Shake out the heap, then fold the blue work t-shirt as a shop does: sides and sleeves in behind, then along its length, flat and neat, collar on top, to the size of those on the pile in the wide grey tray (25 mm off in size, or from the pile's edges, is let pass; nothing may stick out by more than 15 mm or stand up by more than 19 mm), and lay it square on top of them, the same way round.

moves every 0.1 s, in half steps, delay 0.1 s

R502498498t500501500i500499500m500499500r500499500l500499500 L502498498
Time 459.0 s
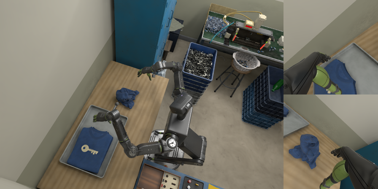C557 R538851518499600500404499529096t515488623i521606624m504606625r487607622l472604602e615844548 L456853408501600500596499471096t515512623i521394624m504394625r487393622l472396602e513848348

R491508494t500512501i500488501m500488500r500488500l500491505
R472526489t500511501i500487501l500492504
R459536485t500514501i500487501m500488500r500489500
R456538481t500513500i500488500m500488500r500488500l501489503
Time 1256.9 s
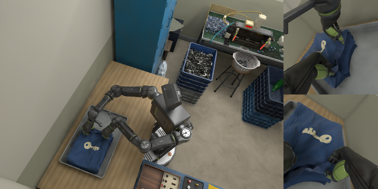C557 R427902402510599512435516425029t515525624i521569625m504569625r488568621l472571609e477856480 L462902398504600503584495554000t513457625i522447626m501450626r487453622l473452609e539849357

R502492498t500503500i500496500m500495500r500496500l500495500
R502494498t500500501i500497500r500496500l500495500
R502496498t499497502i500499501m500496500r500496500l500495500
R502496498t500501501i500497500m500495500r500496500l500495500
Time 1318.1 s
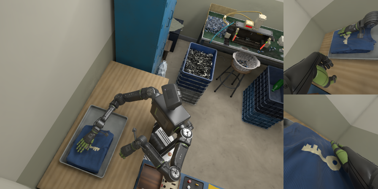C557 R428911372475590466446457428027t555604574i527643598m504649608r483642601l461621588e486881476 L505864351505600501594495532030t515476624i521430626m504431625r487430622l472428609e582830307

R572494493500490500500i500501498
R570506496500490500500i500500499
R571512497500490500500i500500501m500499500
R557508500500492500500m500503496
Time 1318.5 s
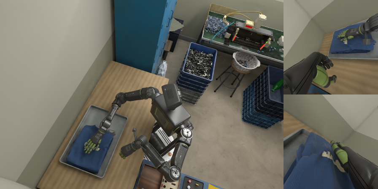C557 R443911371477590464451457424028t556604574i527644596m504650606r483642601l461621588e489885481 L505864351505600501594495532030t515476624i521430626m504431625r487430622l472428609e582830307

R533504500
hold
hold
hold
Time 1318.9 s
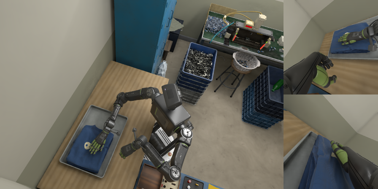C557 R449912371478590463453457423028t556604574i527643598m504650606r483642601l461621588e490886481 L505864351505600501594495532030t515476624i521430626m504431625r487430622l472428609e582830307

Ri500500499
Rm500499500
R502500502i500500499m500503496
R502506502i500499500m500504495
R502510502i500499500e498496500
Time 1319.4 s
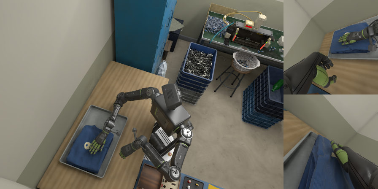C557 R449912371478590463453457423026t556604574i526641600m504649608r483642601l461621588e490887482 L505864351505600501594495532030t515476624i521430626m504431625r487430622l472428609e582830307

R502510500i500503496e498496498
R500508500e500502498
R502510500
R502510502i501504495m500499500
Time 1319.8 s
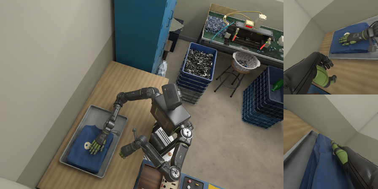C557 R449915371478590463453457423027t556604574i526640601m504650606r483642601l461621588e490887482 L505864351505600501594495532030t515476624i521430626m504431625r487430622l472428609e582830307

R502508502m500503496
R502508502m500504495
R502508500
R502510500i500499500
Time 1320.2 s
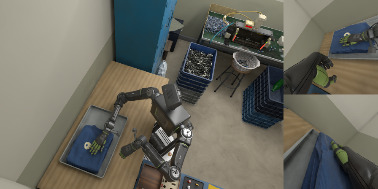C557 R449917371478590464453457423027t556604574i527641600m504650607r483642601l461621588e491888482 L505864351505600501594495532030t515476624i521430626m504431625r487430622l472428609e582830307

R502510500i500503496
R502508500m500499500
R502508502m500503496
R502510502
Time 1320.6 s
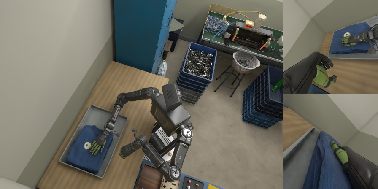C557 R449920371478590463453457423026t556604574i526641601m504649608r483642601l461621588e492889481 L505864351505600501594495532030t515476624i521430626m504431625r487430622l472428609e582830307

R500510500502500500500i500499500m500505493
R500510500i500500499m500505494
R502512502m500501498r499503496
R502516502i501504493m500501497
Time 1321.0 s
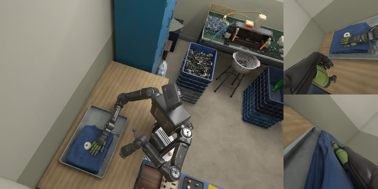C557 R449921371478590463453457423028t556604574i526640601m504652604r483642601l461621587e492889481 L506864351505600501594495532030t515476624i521430626m504431625r487430622l472428609e582830307

Ri501504493m500502496r499504495
Ri501501497m500502495r499504494
R502508502504500497500i501501496m500502495r499504494
Ri501501495m501503492r499503495l499502497
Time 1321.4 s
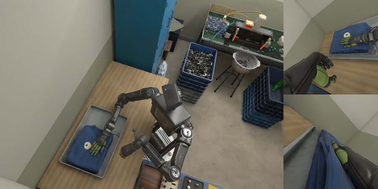C557 R449923371478590463453457423030t556604574i527644596m504653602r482644599l461621587e492890481 L505864351505600501594495532030t515476624i521430626m504431625r487430622l472428609e582830307

R500506502t500500501r500503494
R500508502i501502497m500500499r500503494
R500512502i500500501m500499504r500504492l500502498
R500516502i500499503m500498505r499505491
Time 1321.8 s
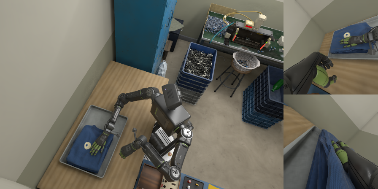C557 R449923371478590463453457423032t556604574i528646591m505655596r482646596l460621587e492890481 L506864351505600501594495532030t515476624i521430626m504431625r487430622l472428609e582830307

R500518502t500499502i499497505m500498505r499505490l500502497
R500518502i499497505r499504490
R498520502t501498502i500497505m500498503r500501498l500501498
R499524504m500498503r501496505l500502498
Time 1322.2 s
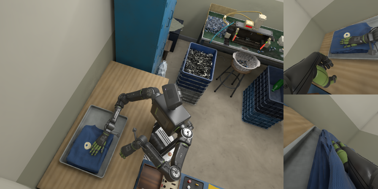C557 R449923371478590462453456423031t556604574i527645594m504655601r481651589l460622587e493890481 L506864351505600501594495532030t515476624i521430626m504431625r487430622l472428609e582830307

Rt500499502i500497504m500498503
R501524504i500497504r501496506
R501526504t500498503i499497504r500497504l499501498
Rm500499501
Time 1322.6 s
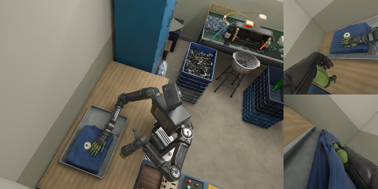C557 R449923371478590461453456423030t556604574i527645596m504654601r482647595l460624585e493890481 L506864351505600501594495532030t515476624i521430626m504431625r487430622l472428609e582830307

Ri500496504m500499500r500498502
R501528504i500496504m500499501l500501499
Rm500497502r500499502
Rl500502498
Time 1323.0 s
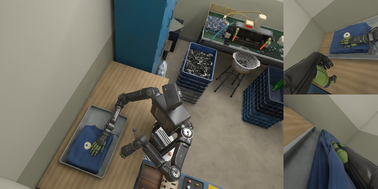C557 R449923370478589461453455424030t555604574i527644596m504654601r482645596l460622586e493890481 L506864351505600501594495532030t515476624i521430626m504431625r487430622l472428609e582830307

Rm500497503r500498502l500502498
Ri499496505r500499501
R501520504r500499501
R503508504r501498501
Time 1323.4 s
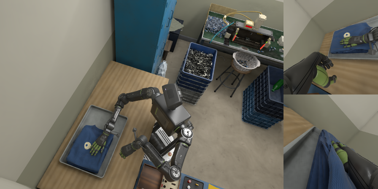C557 R449923370478590461453455424030t555604574i527644596m505653602r482645597l460624584e493890481 L506864351505600501594495532030t515476624i521430626m504431625r487430622l472428609e582830307

R503498504l500499501
R501490504
R501478504t501499501l500499501
R502468502i499498502m499500501r500500501
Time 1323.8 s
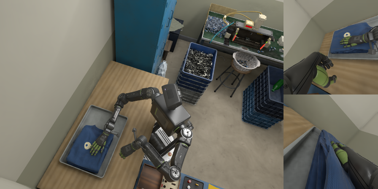C557 R449921371479590463453457423029t556603576i527642599m504652603r483643598l460623585e492889481 L505864350505600501594494532030t515476624i521430626m504431625r487430622l472428609e582830307

R502462502m500501499r499501499
R502460502t500501499i500502498m500502498r499501500
R500468500t500502498i501503496r500501499
hold
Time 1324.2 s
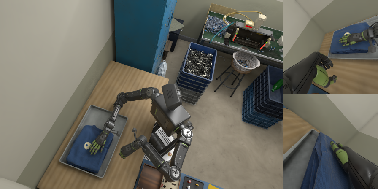C557 R449914371478591464453458422030t556603576i526642599m504653603r482645598l460623585e490886481 L505864351505600501594495532030t515476624i521430626m504431625r487430622l472428609e582830307

Rt499501499
Rt501500500
R502498502t499500500
R513494516500498500500t501500500
R527488540
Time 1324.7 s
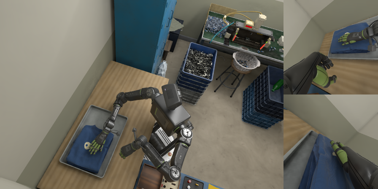C557 R449913371479591464453458422030t557603574i527643597m504654602r483645597l460623585e490886483 L505864351505600501594495532030t515476624i521430626m504431625r487430622l472428609e582830307

R537484556502498500500t499501500
R542482562504496497500t500499500
R542482562504496497500t499500500
R541484560502496498500t496501500
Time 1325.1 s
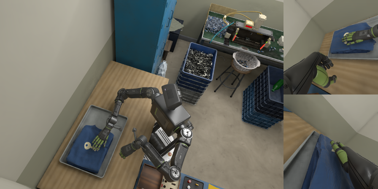C557 R456910383480592465454460421031t558603574i527643597m504654602r483645597l460623585e492883497 L505864351505600501594495532030t515476624i521430626m504431625r487430622l472428609e582830307

R542488562502496498500t498501500
R545496569504496497500t495502500e517462570
R550502572506496497500t501500500
R550504574506496497500t501500500
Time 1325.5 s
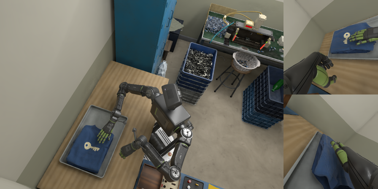C557 R465909398482592466456462419029t554605574i527643597m504654602r483645597l460623585e496875512 L505864351505600501594495532030t515476624i521430626m504431625r487430622l472428609e582830307

R550502572504496497500
R550502572506498497500
R538502552504498497500t501500500
R518500523502498500500
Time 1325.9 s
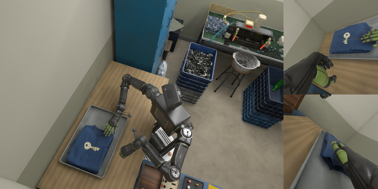C557 R475910414484594469457465417030t556604574i527643597m504654602r483645597l460623585e502864526 L505864351505600501594495532030t515476624i521430626m504431625r487430622l472428609e582830307

Rt499500500
Rt497501500
Rt496501500
Rt499500500
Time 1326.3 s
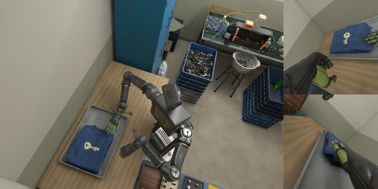C557 R476910415484594469458465416029t555604574i527643597m504654602r483645597l460623585e502864526 L505864351505600501594494532030t515476624i521430626m504431625r487430622l472428609e582830307

hold
R502504500
R502508500
R502510500
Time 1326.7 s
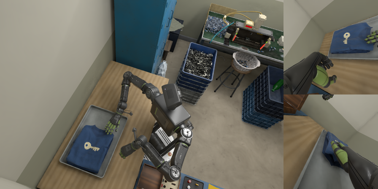C557 R476911415484594469458466416030t555604574i527643597m504654602r483645597l460623585e502864526 L505864351505600501594495532030t515476624i521430626m504431625r487430622l472428609e582830307

R502510500
R502510500
R502510502
R502510502
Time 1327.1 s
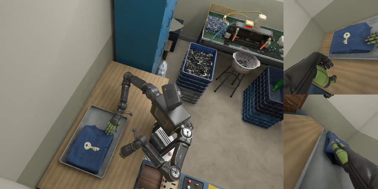C557 R476913415484594469458466416030t555604574i527643597m504654602r483645597l460623585e503866526 L505864351505600501594495532030t515476624i521430626m504431625r487430622l472428609e582830307

R502508500
R502508498
R502510500
R502510500
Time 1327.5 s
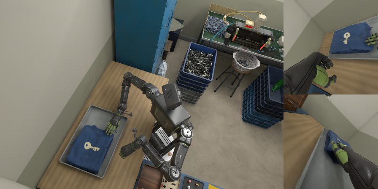C557 R476916415484594469458465416030t555604574i527643597m504654602r483645597l460623585e503867526 L505864351505600501594495532030t515476624i521430626m504431625r487430622l472428609e582830307

R502510500
R504510499
R504508499
R502508500
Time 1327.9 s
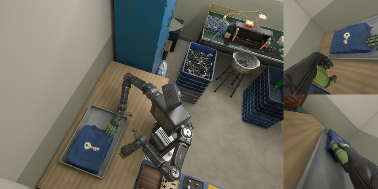C557 R476919415484594469457466416030t555604574i527643597m504654602r483645597l460623585e504868525 L505864351505600501594495532030t515476624i521430626m504431625r487430622l472428609e582830307

R502510500
R502510500
R502510500
R502510502502502500500m500499501
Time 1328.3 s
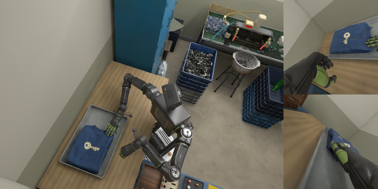C557 R476921415484594469458465416030t555604574i527643597m504655601r483645597l460623585e504870525 L505864351505600501594495532030t515476624i521430626m504431625r487430622l472428609e582830307

R502508502
Rm500497503
Rm500496504
Rm500495505
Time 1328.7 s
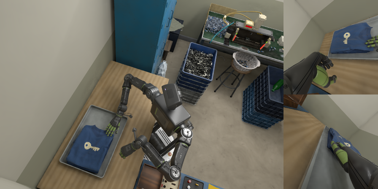C557 R476922415484594469457465417031t555604574i527644596m504656599r483645597l460623585e505871525 L505864351505600501594495532030t515476624i521430626m504431625r487430622l472428609e582830307

R502502502502500498500m500495506
Ri499499501r499499501
R502506502i499499502m500495507
R502508502m500494507
R502508502
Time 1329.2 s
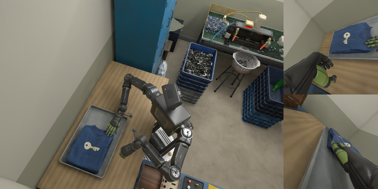C557 R476922415484593468457464417031t555604574i527644596m504656599r482645597l460623585e505871525 L505864351505600501594495532030t515476624i521430626m504431625r487430622l472428609e582830307

R502510502m500493508
Rm500492508r500499502
R502510502m501492509 L502498500
Rm501491510
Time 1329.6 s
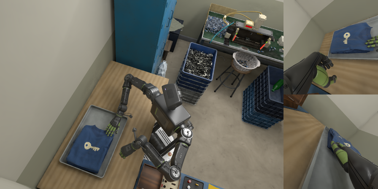C557 R476923415483593467458463417031t555604574i526644596m504656599r482645597l460623585e505871525 L505864351505600501594495532030t515476624i521430626m504431625r487430622l472428609e582830307

R502510502
R502512502i500498502m501490511
hold
Rm501489512r501499502
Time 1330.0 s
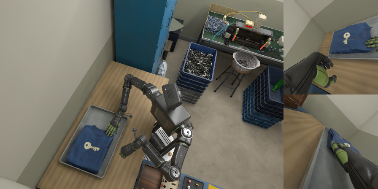C557 R476923415483593467458463417031t555604574i526644596m504656599r482645597l460623585e505872525 L506864351505600501594495532030t515476624i521430626m504431625r487430622l472428609e582830307

hold
Rm501488512r501499501
Ri500498502m501488512
Rm501488512r500499501
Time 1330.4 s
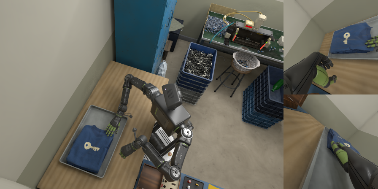C557 R476922415483593466458462418030t555604574i527643597m504654601r483644599l460623585e505872525 L506864351505600501594495532030t515476624i521430626m504431625r487430622l472428609e582830307

Rm501488512r500499501
R503510504m501488512r500499500
R505500503r500499499
R505490503m501488512r500499499
R505482503i500500501r500499498
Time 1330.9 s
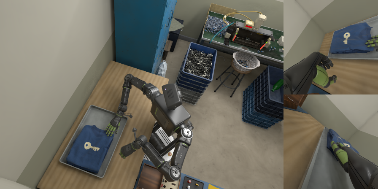C557 R476921415483593467457463417028t555604574i527642598m505651604r483642602l460623585e505871525 L505864351505600501594495532030t515476624i521430626m504431625r487430622l472428609e582830307

R503474504i500501499r500504492
R502466502m500494506r500504494
R502458500i500502497m500498502r500502498
R502456500i500503497m499503497r500499503
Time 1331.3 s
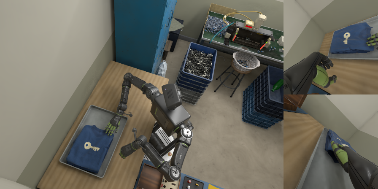C557 R476914415485594469457466417024t555604574i526641600m505644612r483645596l460623585e503866526 L505864351505600501594495532030t515476624i521430626m504431625r487430622l472428609e582830307

R502462500m499508491r500499502
R502476500m499508492
Ri500501498m500506494r500501499
Ri500500499m500503497
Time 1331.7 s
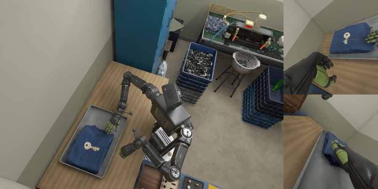C557 R476909415485594470457466416030t555604574i527644596m504652603r483644598l460623585e502864526 L505864351505600501594495532030t515476624i521430626m504431625r487430622l472428609e582830307

Ri500499500
R494494491
R468486467498504502500
R443478445496508503500
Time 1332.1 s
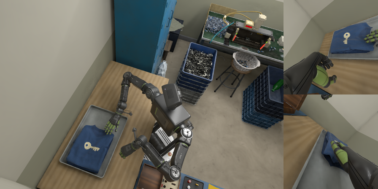C557 R473908412484594469456465417030t555604574i527643596m504653602r483645597l460623585e501867523 L505864351505600501594495532030t515476624i521430626m504431625r487430622l472428609e582830307

R434472437494510503500
R434474437497510505500
R430486437497510505500
R428496440496512503500
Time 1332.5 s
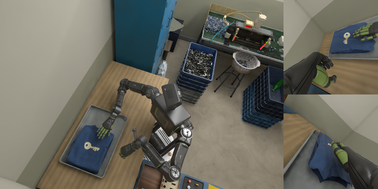C557 R458904398480593468451462421030t555604574i527643596m504653602r483645597l460623585e494876508 L505864351505600501594495532030t515476624i521430626m504431625r487430622l472428609e582830307

R425500442496512503500e474522425
R425500444497512505500e474514425
R425500442497512505500
R427500442498512502500
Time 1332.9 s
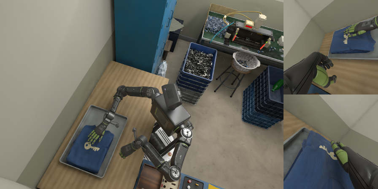C557 R441905385476592468445460427030t555604574i527643596m504653602r483645597l460623585e488880491 L505864351505600501594495532030t515476624i521430626m504431625r487430622l472428609e582830307

R427498442498512502500
R425500442497512505500
R423500443497512505500
R425504444497512505500
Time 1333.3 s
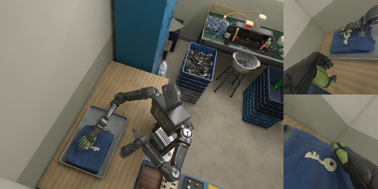C557 R425905372473591469439459432030t555604574i527643596m504653602r483645597l460623585e485880473 L505864351505600501594495532030t515476624i521430626m504431625r487430622l472428609e582830307

R428514448498510502500
R431522455498510502500
R436522461498510502500
R445522465500508502500
